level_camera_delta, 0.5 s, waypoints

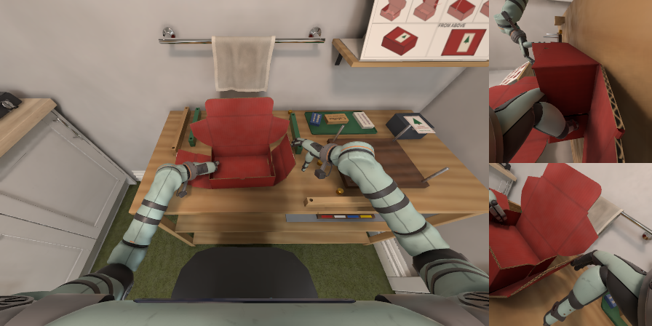R 192 471 361, -24 95 19, -36 -27 89, 81, tips 13 -11 103, 17 89 104, 4 90 105. L -132 558 386, 5 70 71, -98 18 -10, 0, tips 9 -34 103, 18 -41 104, 4 -44 106. Base. Head 0 50. Camera 584, 0 82 58, 100 0 0

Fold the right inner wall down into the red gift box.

R440492501518490496500t500500500i500500501m500500500 L499509501503500501500t509467480i498521487m500516490 B500500500
